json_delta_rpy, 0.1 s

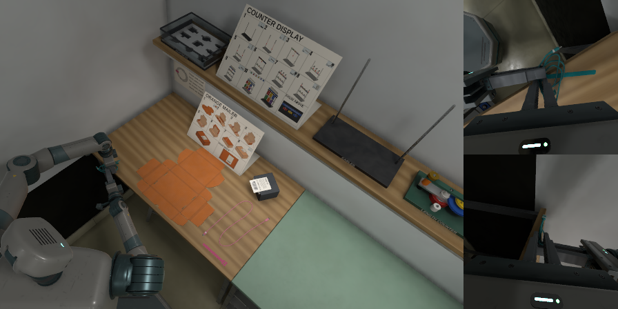R 712 107 829, 90 41 -14, 12 6 99, 14. L 722 81 834, 1 0 -100, 91 42 0, 12. Base. Camera -154 -392 2308, 57 -10 -82, -1 -99 11

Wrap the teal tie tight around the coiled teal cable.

{"right": {"position": {"x": -0.4, "y": 0.2, "z": -1.4}, "grip": 0.10}}
